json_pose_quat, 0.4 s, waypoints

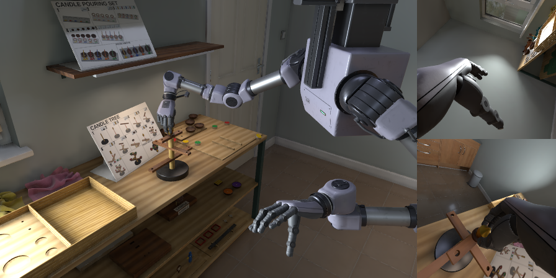R 574 -449 248, 0 0 -100, 27 96 0, 25, tips 15 26 125, 22 66 126, 5 65 126, -11 40 66, -27 37 60. L 314 365 309, 59 53 -61, -77 13 -62, 96, tips 15 12 123, 26 -105 124, 5 -106 125, -16 -106 122, -40 -102 103. Base. Camera 533 897 851, -10 -89 -44, -99 10 1
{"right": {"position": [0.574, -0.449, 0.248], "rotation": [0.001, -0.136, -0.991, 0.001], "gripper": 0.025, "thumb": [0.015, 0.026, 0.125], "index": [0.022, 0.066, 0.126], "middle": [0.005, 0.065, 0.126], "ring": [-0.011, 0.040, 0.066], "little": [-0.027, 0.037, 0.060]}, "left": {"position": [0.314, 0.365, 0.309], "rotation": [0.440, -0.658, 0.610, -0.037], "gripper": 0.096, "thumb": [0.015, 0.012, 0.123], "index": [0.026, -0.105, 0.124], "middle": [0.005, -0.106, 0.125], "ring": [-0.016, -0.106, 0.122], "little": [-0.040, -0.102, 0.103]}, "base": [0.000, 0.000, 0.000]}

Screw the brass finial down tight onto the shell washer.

{"right": {"rotation": [0.001, -0.212, -0.977, 0.002], "gripper": 0.009, "thumb": [0.016, 0.035, 0.122], "index": [0.022, 0.061, 0.124], "middle": [0.005, 0.062, 0.124], "ring": [-0.011, 0.040, 0.063], "little": [-0.027, 0.037, 0.057]}}
